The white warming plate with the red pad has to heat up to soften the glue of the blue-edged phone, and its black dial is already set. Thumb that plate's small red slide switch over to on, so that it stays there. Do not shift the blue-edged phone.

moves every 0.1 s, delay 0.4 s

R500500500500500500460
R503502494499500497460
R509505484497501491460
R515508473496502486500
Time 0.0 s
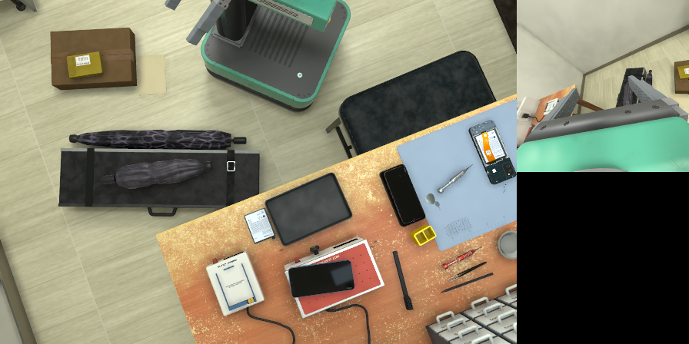C587 R462693340436550441455538581110e574661444

R519510464495502482460
R522512459495503480460
R523513458496503480460
R523513458496504480462
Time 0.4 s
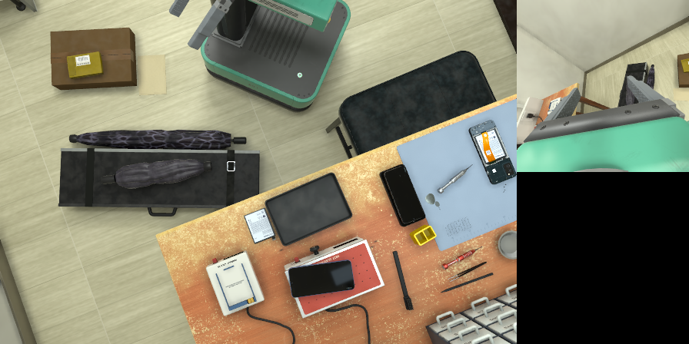C587 R464695336440553440459543580101e571660444

R523512459497505480500
R523512459497505480500
R523513459497506480500
R522513459498507481500
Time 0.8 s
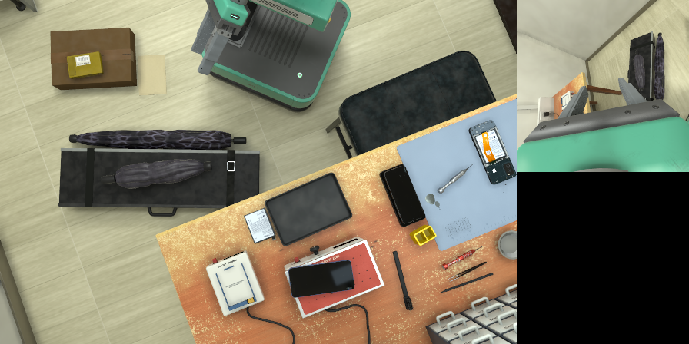C587 R472699320453564439476557578065e557652440

R522513459499507481500
R523513458498508481500
R522514459498509481500
R522513460498509481500
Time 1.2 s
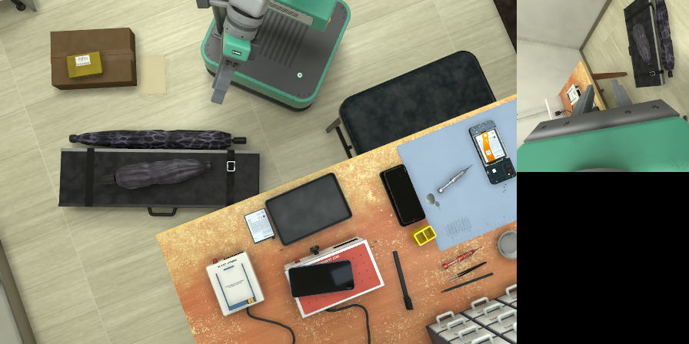C587 R481705303466572440500564577040e547646429

R521513460498509482500
R521513459498510482500
R521514459497511482500
R521514460497511482500
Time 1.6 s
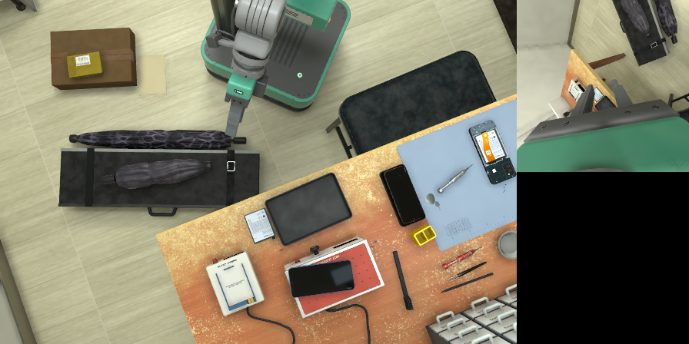C587 R490710286479579442527562574040e539643413

R521514460496510482500
R520514459496510482500
R520515459496510482500
R520515459496510482500
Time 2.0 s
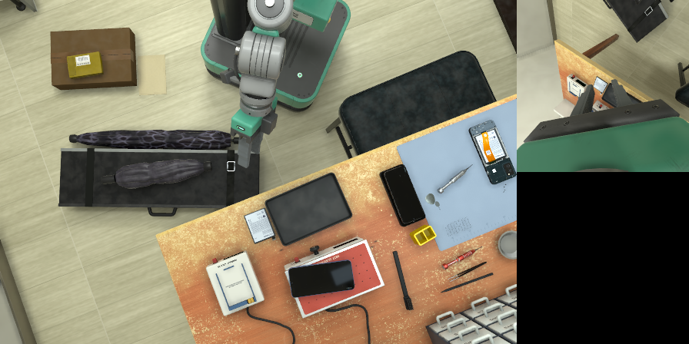C587 R498716269491581442552554566040e533644398

R520517460495509482500
R519517460495509481500
R519518460496508481500
R519519461497508481500
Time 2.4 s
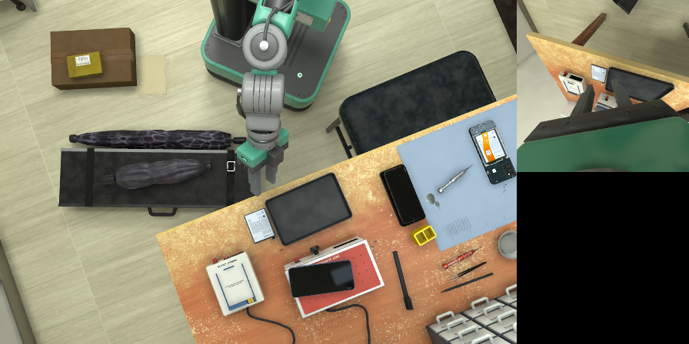C587 R506721255501579439571543556040e529648384

R519521462497507480500
R516520467497506482500
R511517474498505485500
R506510484498503490500
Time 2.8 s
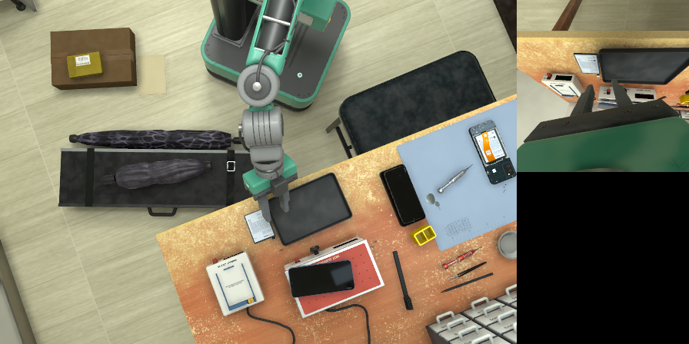C587 R514730236514574434587522543040e525656370

R502504493
R500500498499500498500
hold
hold
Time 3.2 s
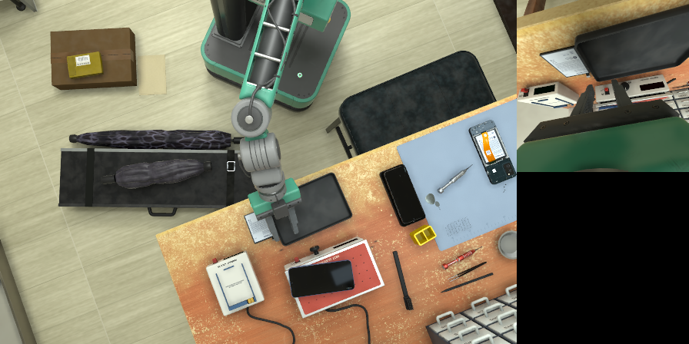C587 R520738224524568431594502535040e521666358

R504500491499500500482
R508502482
R511506478500499500500
R510507479
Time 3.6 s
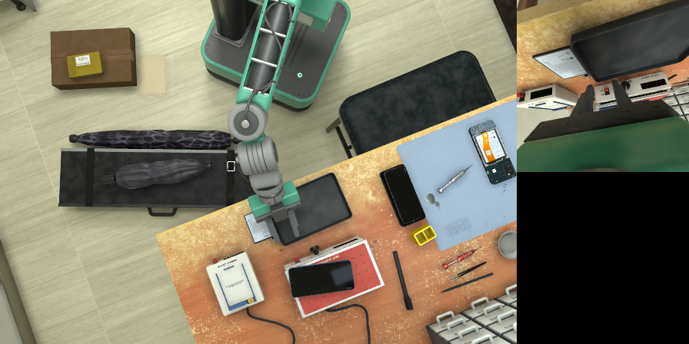C587 R520739223526567430594499535040e520668356

R508509481
R507510483
R506509488
R503506493
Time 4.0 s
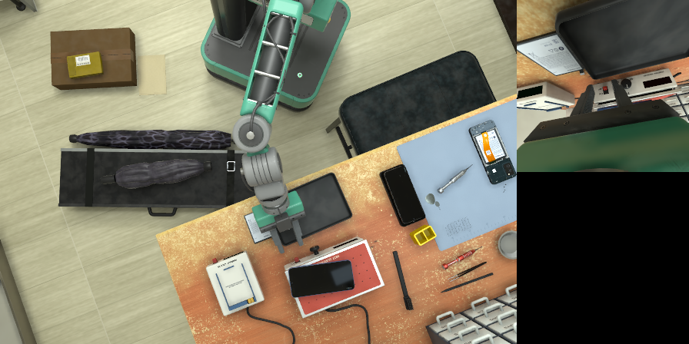C587 R523740216527567431593500536038e520672352

R501503497
hold
hold
R500500500500500500478
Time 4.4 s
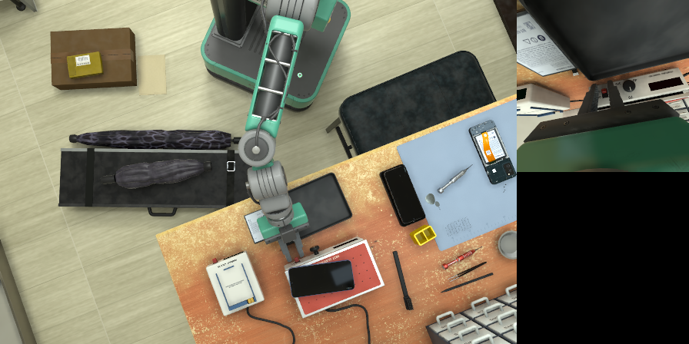C587 R526744210527567431593499536022e521679346

hold
hold
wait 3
R499500500
hold
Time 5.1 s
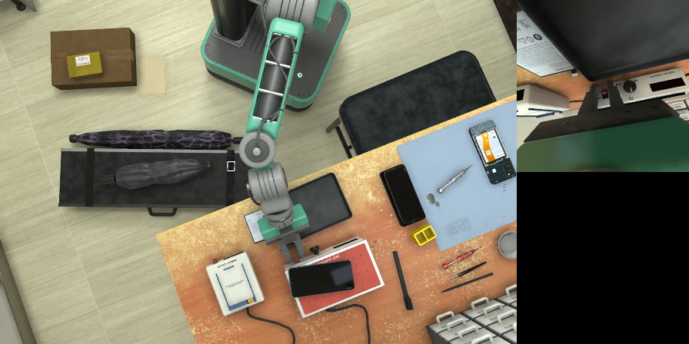C587 R526744209527566430593500536021e521680345

R499499500
R499495500
R500491499
R500491499
hold
R500499499
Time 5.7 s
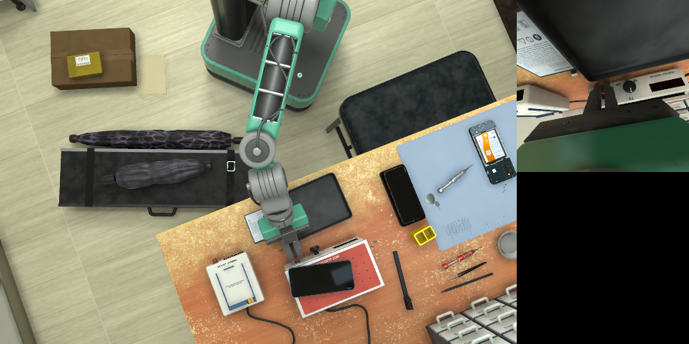C587 R526744209527566430593500536009e521680345

hold
hold
R499499499499500500510
hold
hold
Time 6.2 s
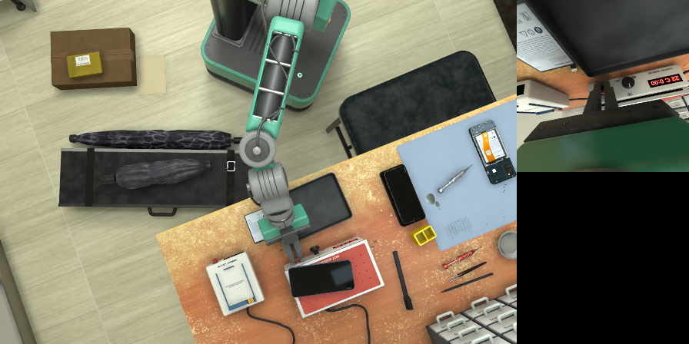C587 R526742209527567431593499536009e521680345

hold
hold
hold
R499496505500500500526
R495487513
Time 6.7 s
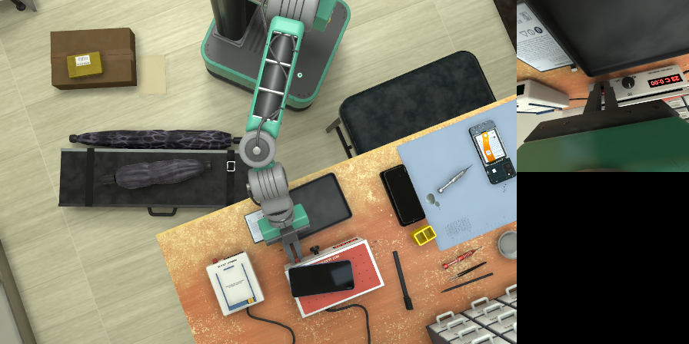C587 R526742209527567431593500536009e521680345

R491476524
R487468533
R486465537
R485466536
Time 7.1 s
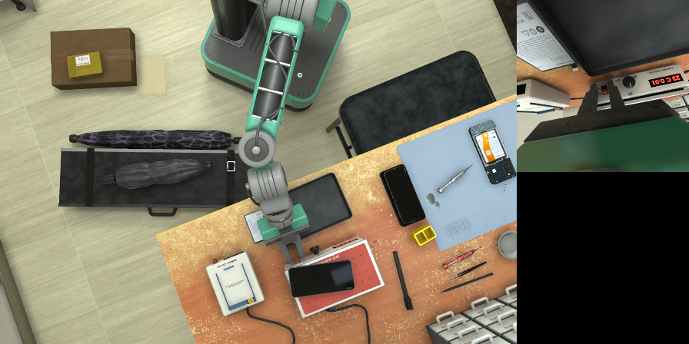C587 R526741210527566430593500536028e521679346

R490476526
R495488513
hold
hold
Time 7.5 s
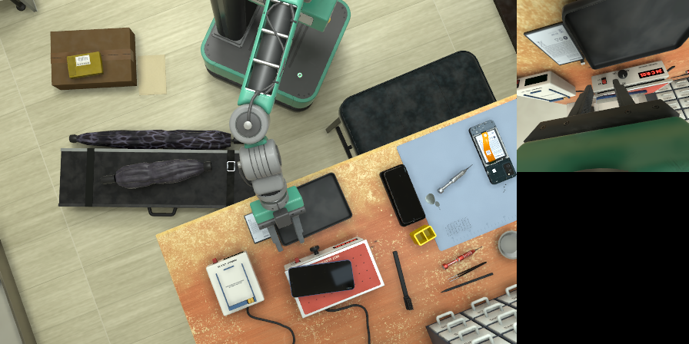C587 R521730222527566430594500535045e520666357

hold
hold
hold
hold
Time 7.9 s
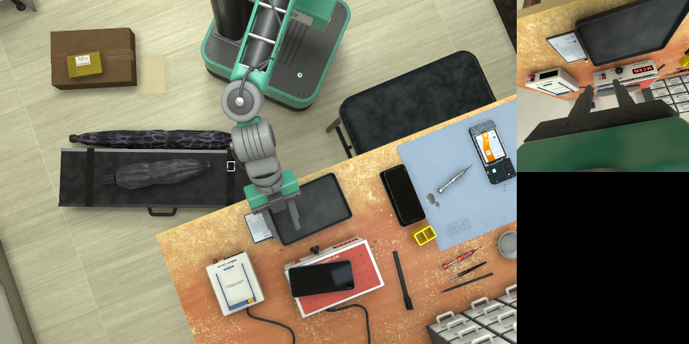C587 R519723228527566430593500536045e520661363

hold
hold
hold
hold
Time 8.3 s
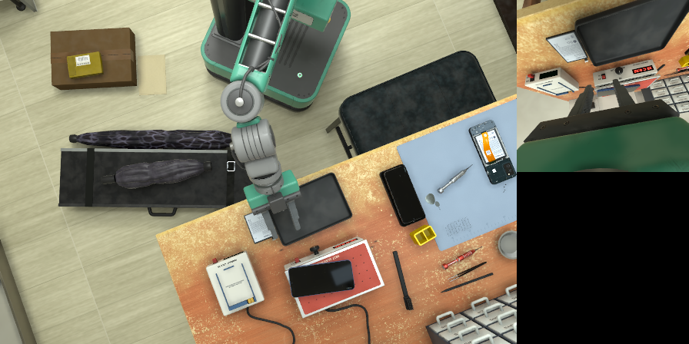C587 R519723228527566430593500536045e520661363

hold
hold
hold
hold
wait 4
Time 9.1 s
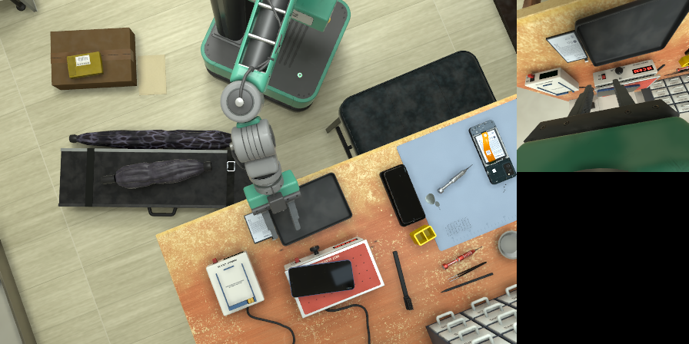C587 R519723228527566430593500536045e520661363

done
